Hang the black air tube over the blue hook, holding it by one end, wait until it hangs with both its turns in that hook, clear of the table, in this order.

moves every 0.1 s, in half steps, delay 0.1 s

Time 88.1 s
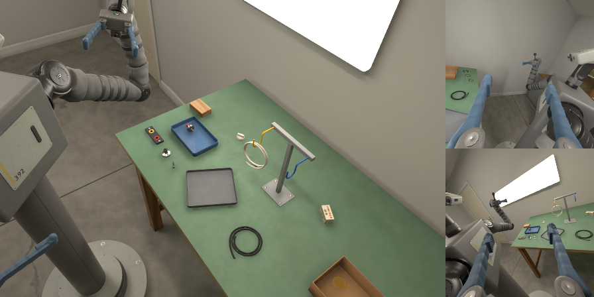C548 R405649335539507592587529461124e370726290 L422632465509507401403480490124e421710519

hold
L517512488502500501500
L548530471506498505492
L573548452508498506500
L587560444511498507491
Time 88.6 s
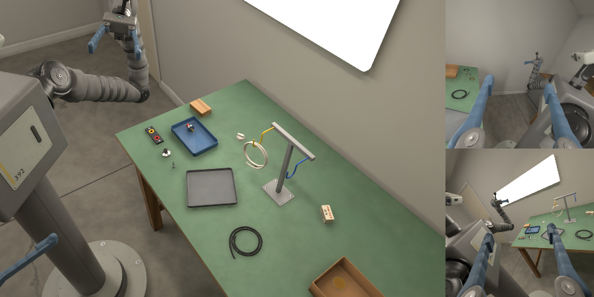C548 R405649335539507592587529460124e370726290 L426635462509509401403479489116e420711518

L590566439513496509500e484526488
L591570436515496508489e489520491
L591572435515494508500e493514492
L588572433515494508489
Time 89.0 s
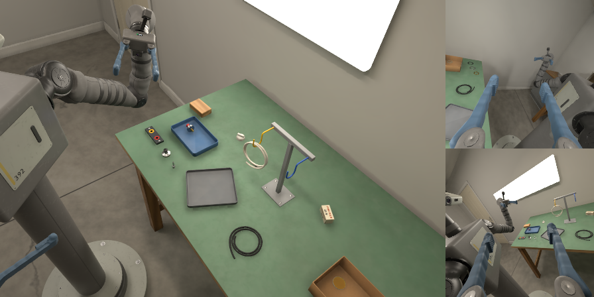C548 R405649335539507592587529460124e370726290 L442646451509517402404475487098e417716516

L586574432517494507500
L583576429517494507488
L580578427519494507500e514498490
L578580426519494507488e520498483
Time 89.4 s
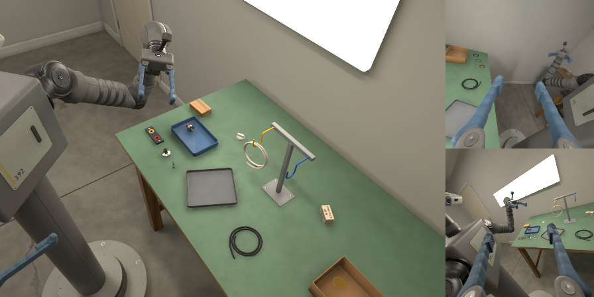C548 R405649335539507592587529460124e370726290 L457659439510527404406472482076e417717515

L576580427519496507500e526494482
L573582425519496507489e527494479
L569584426520494504500e530492476
L566586423522494504490e532494469
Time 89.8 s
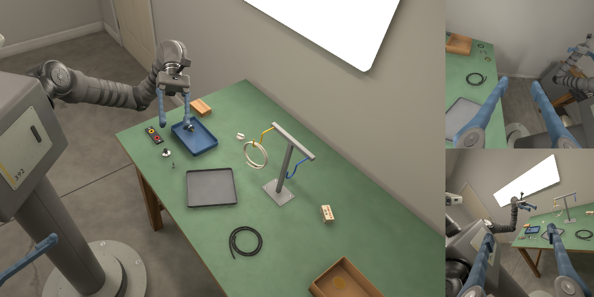C548 R405649335539507592587529460124e370726290 L471673426510538408407470477054e421716512

L564586424522494504500e536492466
L562588422522496504491e538492459
L560590423524496503500e538492455
L556592424524496503494e539492450
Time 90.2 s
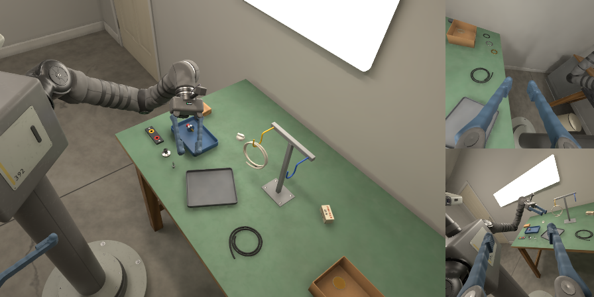C548 R405649335539507592587529460124e370726290 L482689412510550414409471472036e427715506

L554592425525496501500e538492447
L552594425525496501496e537492445
L552596425527496500500e538490438
L551598428527496500500e536490434
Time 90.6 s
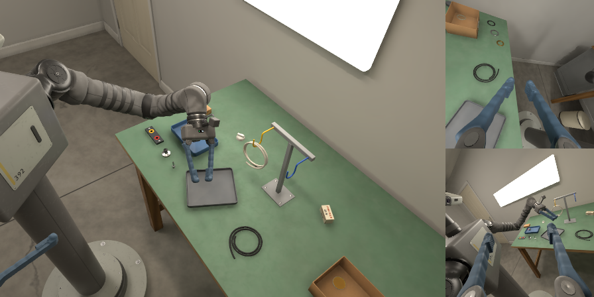C548 R405649335539507592587529460124e370726290 L491705399511563423409474466026e434713497

L549598428529498498500e535488431
L548600431529498498500e534488427
L548600431530498497500e533482425
L548602433530498497500e537470428
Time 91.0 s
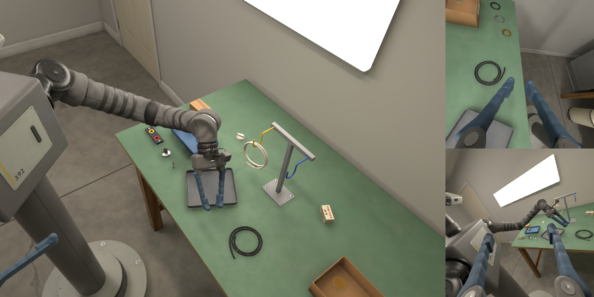C548 R405649335539507592587529460124e370726290 L500723386511575435410480462026e441711485

L549604435532500494500e541458429
L550604439532500494500e539452423
L550600445532500494500e535450416
L547592450531500493500e528454408
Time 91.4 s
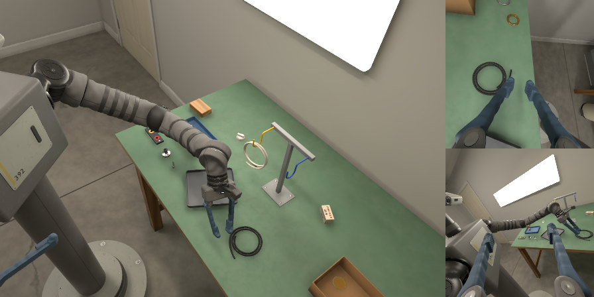C548 R405649335539507592587529460124e370726290 L508742374512586450409489460026e448705472

L542576460527500492500e522458414
L535558470521500494500e513466425
L526536482515500495500
L514520491
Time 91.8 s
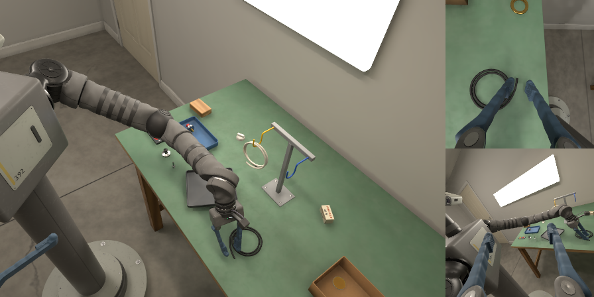C548 R405649335539507592587529460124e370726290 L515755368514592464409498459026e452698456

hold
L502502499
L501500498
hold
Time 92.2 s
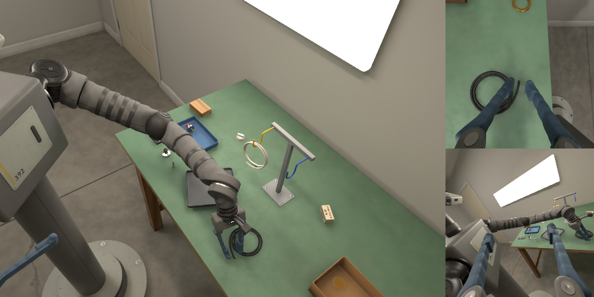C548 R405649335539507592587529460124e370726290 L516757367515593466409500459026e452696452

hold
hold
L501508498500502500488
L500518494500504500500
L501524491
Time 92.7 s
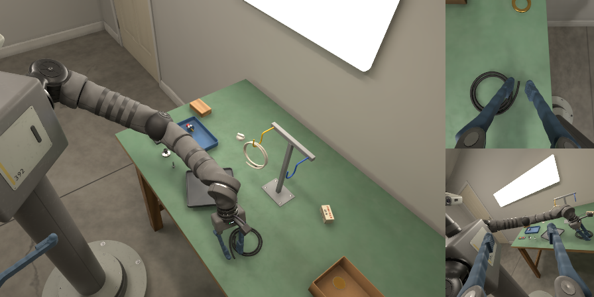C548 R405649335539507592587529460124e370726290 L517757367515593466409500460026e452696452

L501522491
L503518495
L501516496
hold
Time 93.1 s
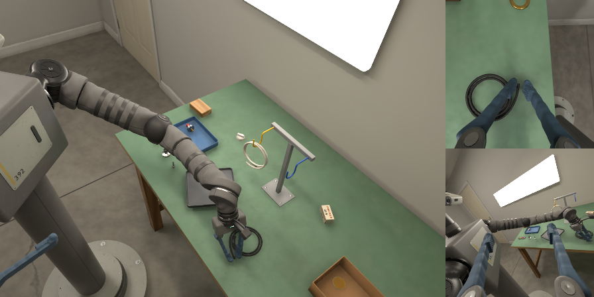C548 R405649335539507592587529460124e370726290 L517761365514593466408500461014e451697449

L500506500
L500502500500500500486
hold
hold
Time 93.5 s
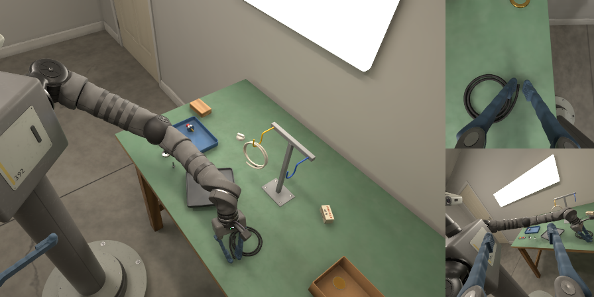C548 R405649335539507592587529460124e370726290 L517762365515593466408500461014e451697449

L500502500
hold
hold
L504482501499506498500
L506462500499512498500
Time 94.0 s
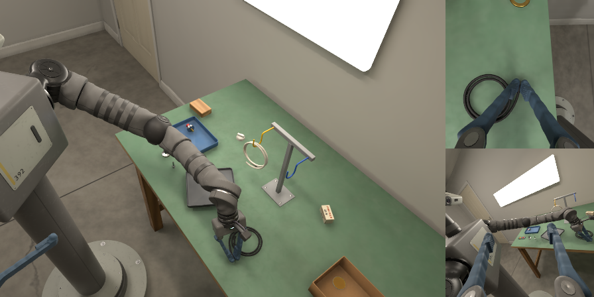C548 R405649335539507592587529460124e370726290 L517762365514593466408500461002e451697449

L511430503500518500500
L513408502500522500500
L516390504501526498500
L516386504502530493500
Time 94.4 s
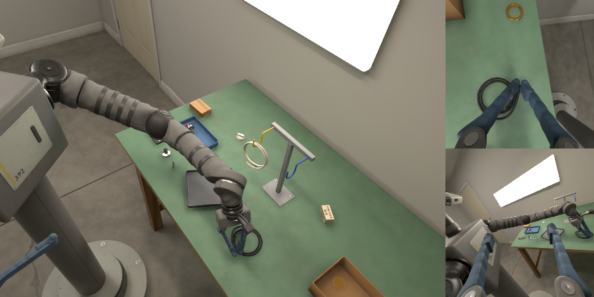C548 R405649335539507592587529460124e370726290 L519749365512593464404501471002e453692449

L518382503502532487500
L518382503503536482500
L516380504502536479500e514440512
L516378504501536477500e512442513
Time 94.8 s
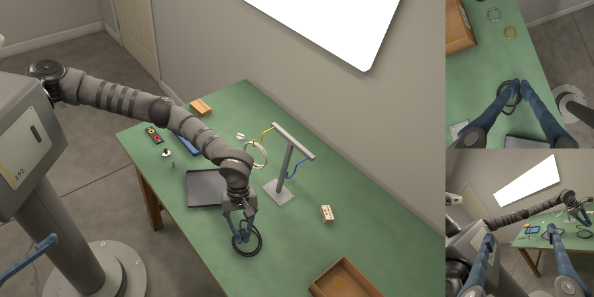C548 R405649335539507592587529460124e370726290 L522729366512592463401510492002e457679451

L513376502499534477500
L511374503499532477500
L509372503497528478500
L509372503497522478500
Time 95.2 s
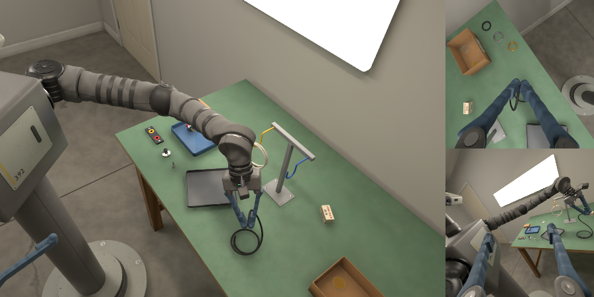C548 R405649335539507592587529460124e370726290 L524706366518590460404524512002e459668454

L509370503495516478500
L507370502495512478500
L507372504495506476500e500448515
L510374505495504476500e497450511
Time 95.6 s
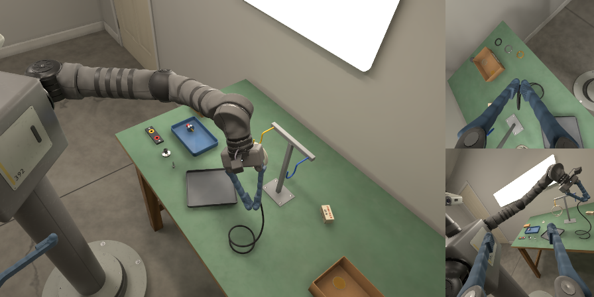C548 R405649335539507592587529460124e370726290 L526683367525586456410537521002e460657457

L515376508495500476500e497450509
L518376511495496478500
L522380512495494476500
L526382517495494476500
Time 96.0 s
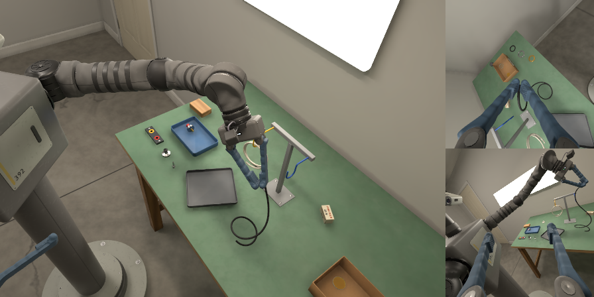C548 R405649335539507592587529460124e370726290 L528661369537580454416550519002e459648459

L531384520495494476500
L534382523495492476500
L537382526495494476500
L538380530495494476500
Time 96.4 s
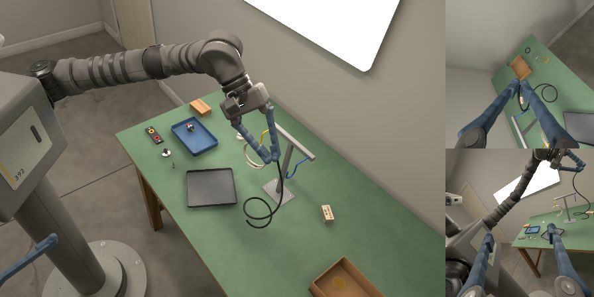C548 R405649335539507592587529460124e370726290 L534640372550573453423562514002e458637459

L540382534495496476500e486454494
L540388536497498476500
L538402536497500476500
L536414535497500478500
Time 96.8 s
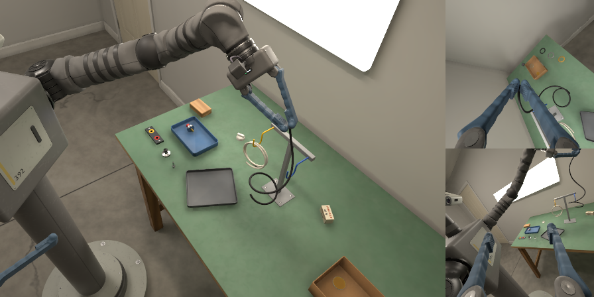C548 R405649335539507592587529460124e370726290 L541620378560564452432572511002e455628458

L535434531496498480500
L533452525497494482500
L533474519498492486500
L532488517498490488500
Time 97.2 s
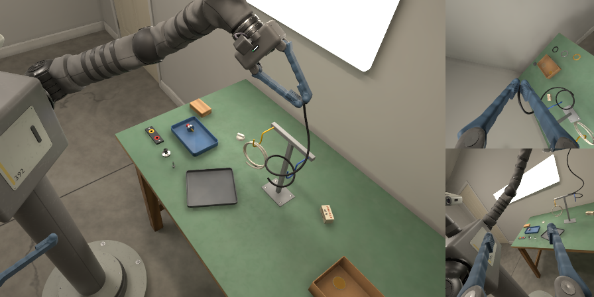C548 R405649335539507592587529460124e370726290 L547609383568556452441580509002e453624458

L531498512500488492500
L526502509500488494500
L519498507499490498500
L512494507
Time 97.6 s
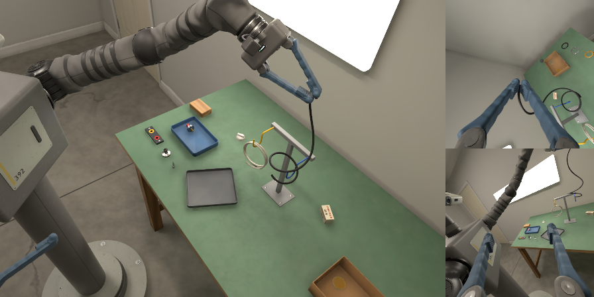C548 R405649335539507592587529460124e370726290 L552608386573552457444583505002e453624458

L506494505500496500500
hold
hold
hold
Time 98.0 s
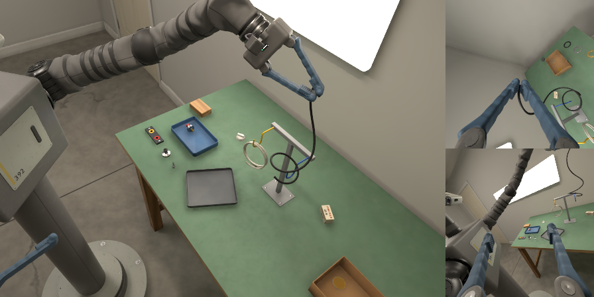C548 R405649335539507592587529460124e370726290 L553607386574552458444583503002e452623456

hold
hold
hold
hold
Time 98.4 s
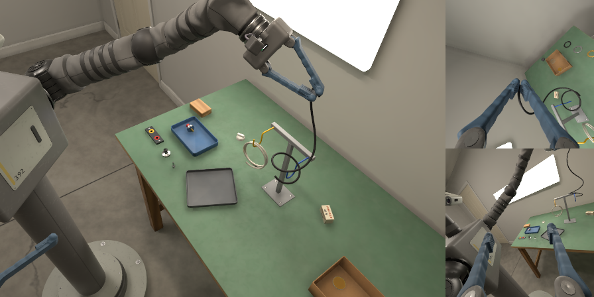C548 R405649335539507592587529460124e370726290 L553607386575552458444583503002e453623456

hold
hold
hold
hold
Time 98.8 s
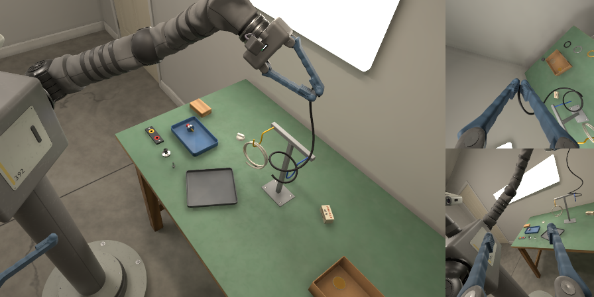C548 R405649335539507592587529460124e370726290 L553607386574552458444583503002e452623456

hold
hold
hold
hold
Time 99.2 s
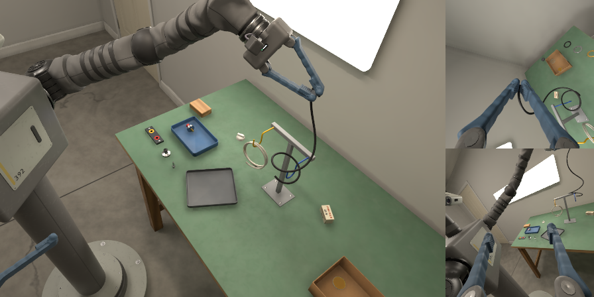C548 R405649335539507592587529460124e370726290 L553607386574552458444583503002e452623456

hold
L498506499
L497514497
L495530497
L495544497
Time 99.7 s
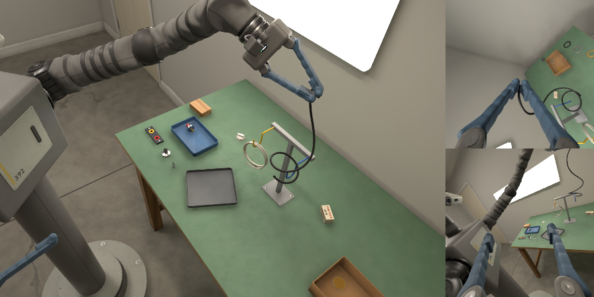C548 R405649335539507592587529460124e370726290 L553608386575552458444583503002e453624457

L496562501
L495578506e522564545
L488596516
L479608527
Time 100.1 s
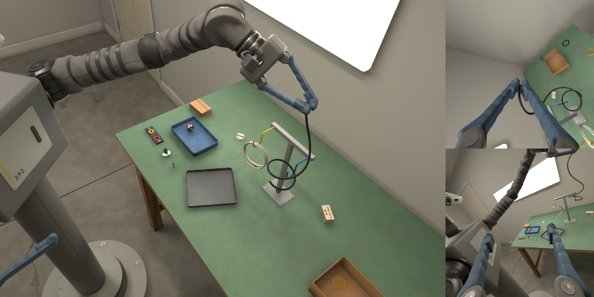C548 R405649335539507592587529460124e370726290 L552618386575552459444583503002e456631463

L472614538
L468618539
L475620533
L482622522
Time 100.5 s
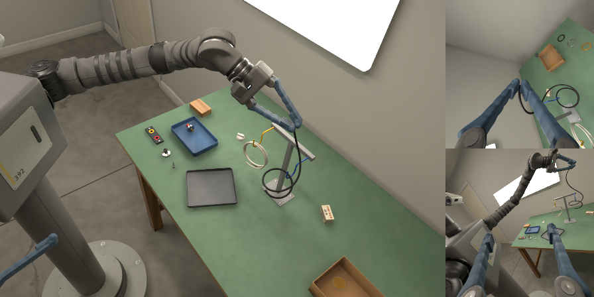C548 R405649335539507592587529461124e370726290 L548637392575551459445583503002e458647478

L489620512e495578537
L495622506501498504500e496574522
L500620500504492507500e498556507
L502620499506486513500e499526498
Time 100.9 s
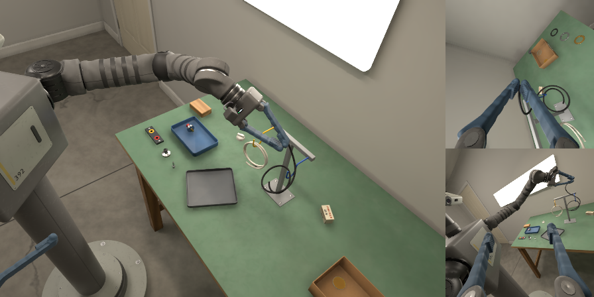C548 R405649335539507592587529460124e370726290 L545659395575552459444583503002e457660486

L501620496508480519500e504498484
L502620493511476522500e508474470
L503622489512472526500e512460450
L507622488513468528500e514464431
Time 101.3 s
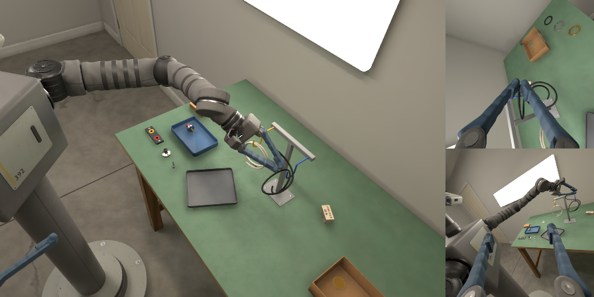C548 R405649335539507592587529460124e370726290 L545680394573561469436577500002e458662484

L513622488513468528500e513476414
L517622488515468527500e510492403
L522620491511472524500
L523616493510476520500
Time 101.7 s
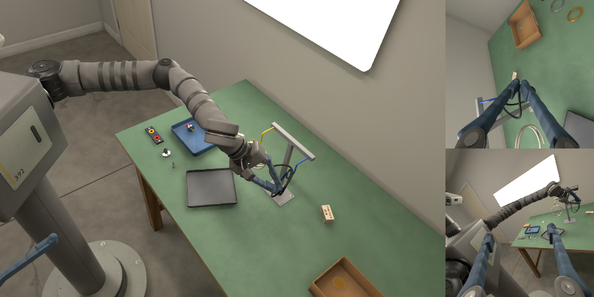C548 R405649335539507592587529460124e370726290 L548702392566574487425565492002e460658470

L518606499507482515500
L512590498505488509500
L506566500
L504542501
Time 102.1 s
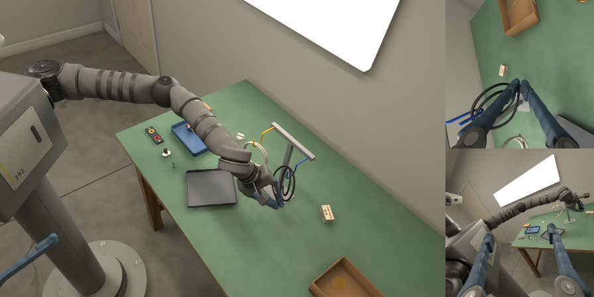C548 R405649335539507592587529460124e370726290 L551722391558581499420558486002e460664456

L502522499
hold
hold
hold
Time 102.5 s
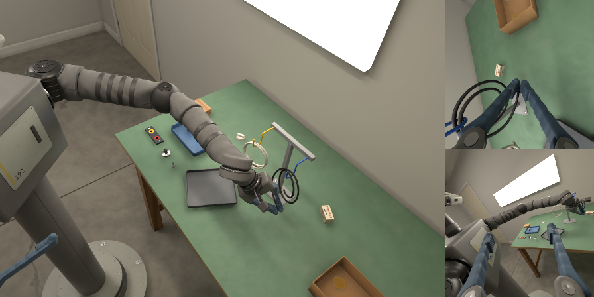C548 R405649335539507592587529460124e370726290 L552727391558581500420557485002e460667454

hold
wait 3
L500500500500500500525
hold
hold
